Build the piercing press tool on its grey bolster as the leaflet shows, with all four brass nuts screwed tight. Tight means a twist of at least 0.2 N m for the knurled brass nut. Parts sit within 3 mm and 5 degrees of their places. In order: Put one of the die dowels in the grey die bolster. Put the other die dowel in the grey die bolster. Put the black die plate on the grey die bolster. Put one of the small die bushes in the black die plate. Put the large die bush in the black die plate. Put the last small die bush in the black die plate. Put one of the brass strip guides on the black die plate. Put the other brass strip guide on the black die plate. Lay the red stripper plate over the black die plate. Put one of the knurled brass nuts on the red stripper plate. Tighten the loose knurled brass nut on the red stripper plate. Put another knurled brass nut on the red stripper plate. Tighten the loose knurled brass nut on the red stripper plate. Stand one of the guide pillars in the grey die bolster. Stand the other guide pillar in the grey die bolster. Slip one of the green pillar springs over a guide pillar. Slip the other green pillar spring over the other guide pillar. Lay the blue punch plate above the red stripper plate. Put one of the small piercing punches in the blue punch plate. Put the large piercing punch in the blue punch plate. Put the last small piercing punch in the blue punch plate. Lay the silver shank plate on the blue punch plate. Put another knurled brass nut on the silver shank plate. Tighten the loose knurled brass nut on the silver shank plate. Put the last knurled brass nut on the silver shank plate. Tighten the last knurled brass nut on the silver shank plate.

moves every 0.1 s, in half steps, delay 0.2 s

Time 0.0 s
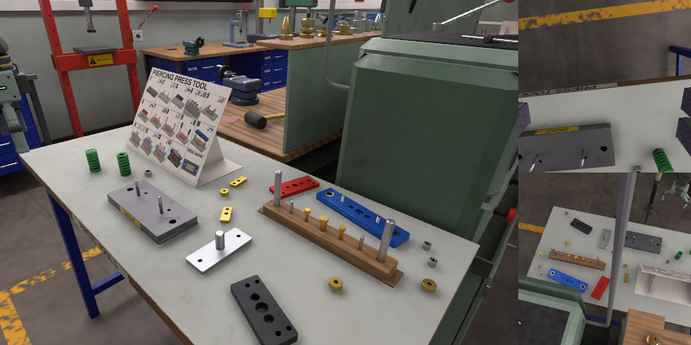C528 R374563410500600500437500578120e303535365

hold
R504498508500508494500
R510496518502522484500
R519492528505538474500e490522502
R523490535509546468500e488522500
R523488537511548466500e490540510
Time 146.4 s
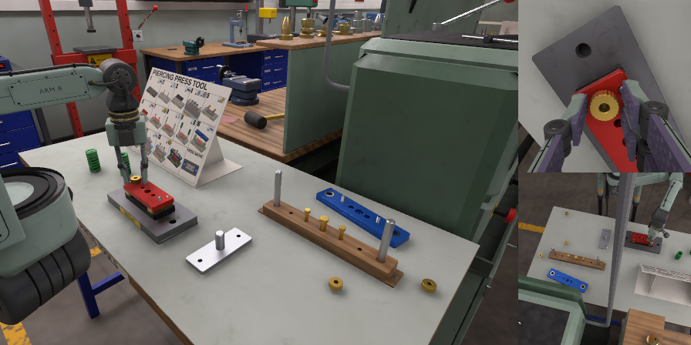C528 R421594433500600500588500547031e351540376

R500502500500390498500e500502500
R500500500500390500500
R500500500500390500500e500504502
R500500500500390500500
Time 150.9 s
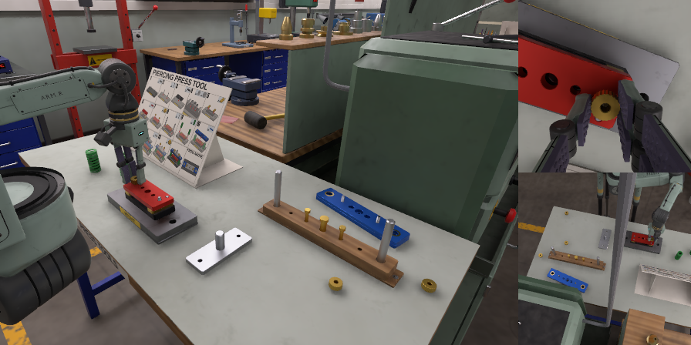C528 R421594433500600500419500559023e350550379

R500500502500608500500e500498500
R500500502500610500500e500498500
R500500502500608500500e500508504
R500500502500610500500e500496498
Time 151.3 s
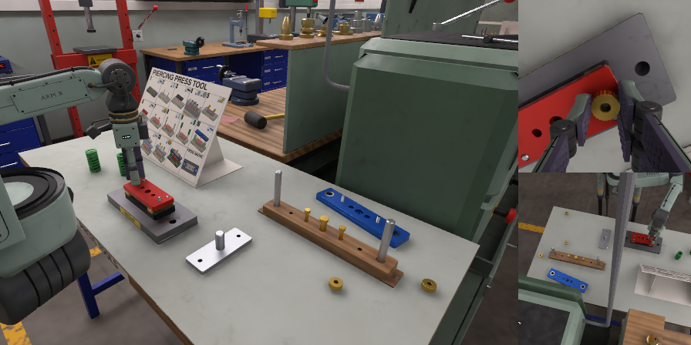C528 R421594433500600500488500599023e350549379

R500500502500612500500e500500500
R500500502500610500500e500494498
R500500502500608500500e500498500
R500500500500610500500e500500500
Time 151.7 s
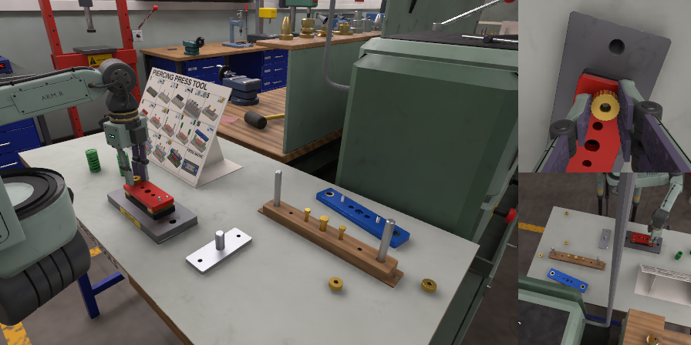C528 R421594433500600500565500576023e350549379

R502500500500610498500e500498498
R502500500500608498500e500506502
R502500500500610500500e500498500
R502500500500610500500e498504500
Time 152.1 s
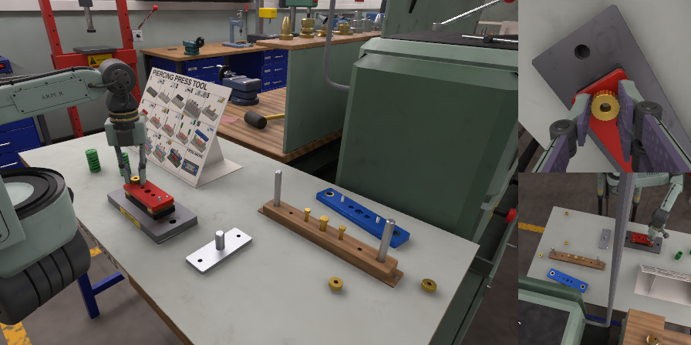C528 R421594433500600500600500503023e350550379

R500500500500608498500e498522506
R500500500500586500500
R500500500500542500500
hold
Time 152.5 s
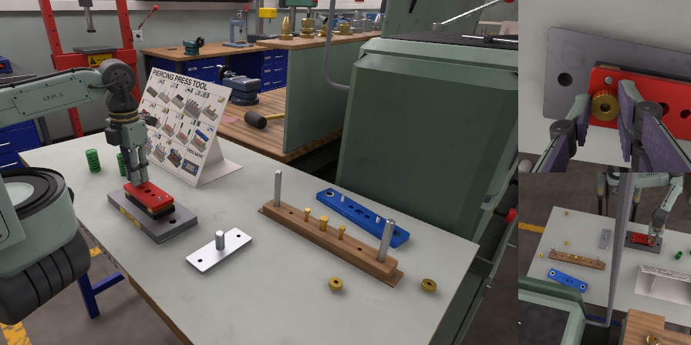C528 R421594433500600500575500434023e350553380

hold
R502500498500500500510
R500500498500500500507
hold
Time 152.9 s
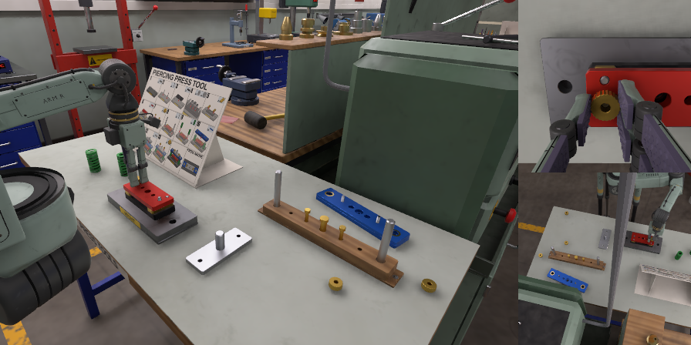C528 R421594433500600500572500430024e350553381

R500500500
R500500502500492500500
R500500502500456500500e500482494
R500500500500418500500
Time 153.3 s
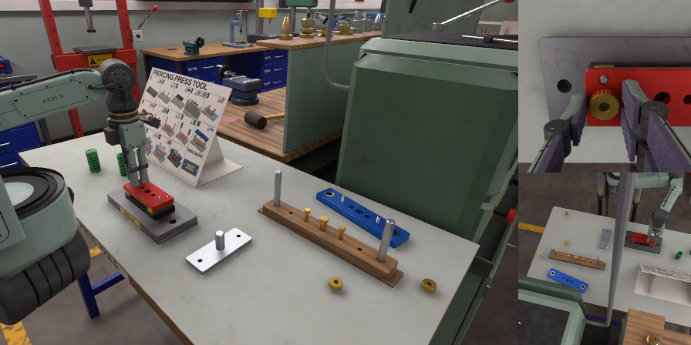C528 R421594433500600500573500432031e350553381

R500500498500398500500e502464486
R500500500500396500500e502462484
R500498500500394500500e504460484
R500500500500396500500e506458484
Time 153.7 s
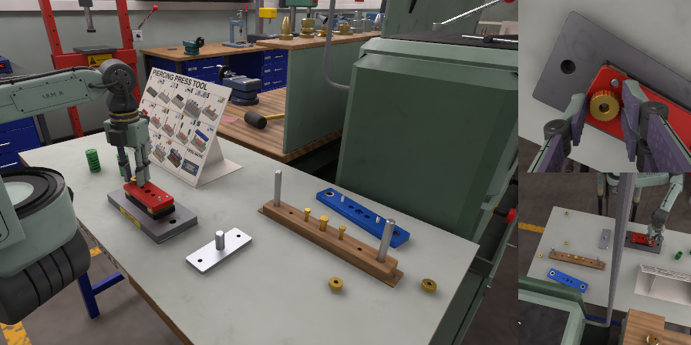C528 R421594433500600500600500495031e350546378

R500500500500394500500
R500500500500394500500e500494496
R500498500502394500500
R500500500502396500500e498504500
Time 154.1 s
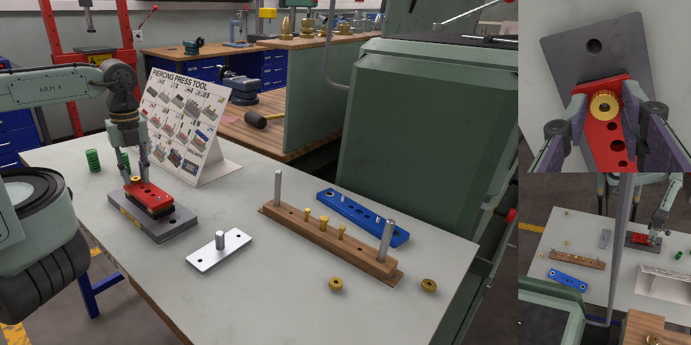C528 R421594433500600500573501568031e352540376

R500500500500398500500
R500500500500396498500e498508502
R500500500500394500500
R500500500500396500500e498506502
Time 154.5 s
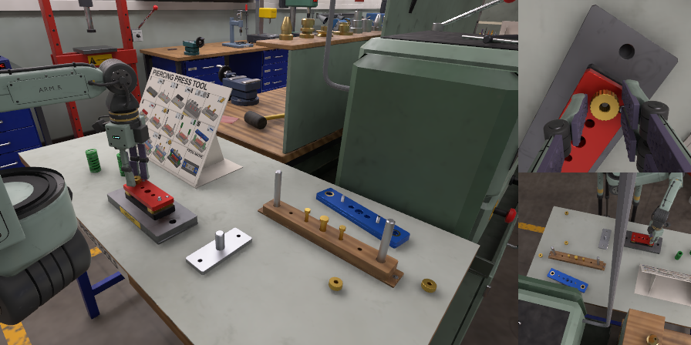C528 R421594433500600500503500600031e351540376

R500500500500394500500
R500500500500396500500e500500500
R500500500500394500500e500500500
R500500500500394500500e498506502
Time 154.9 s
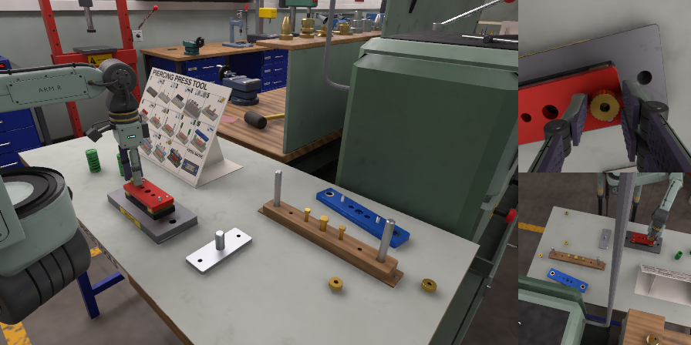C528 R421594433500600500431500572031e351540376

R500500500500396500500e500500500
R500500500500396500500
R500500500500394500500e500498498
R500500500500402500500
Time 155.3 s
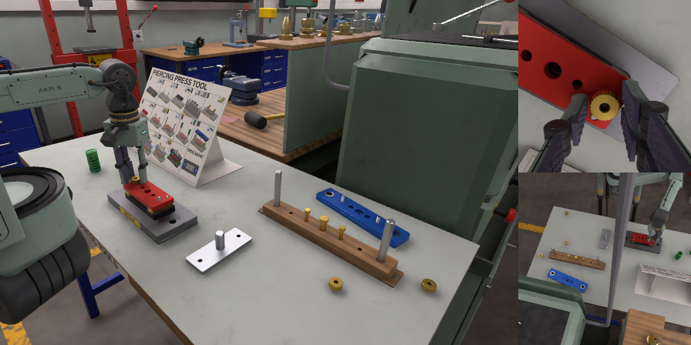C528 R421594433500600500400500500031e352539375

R500500500500440500500
hold
R500500500
hold
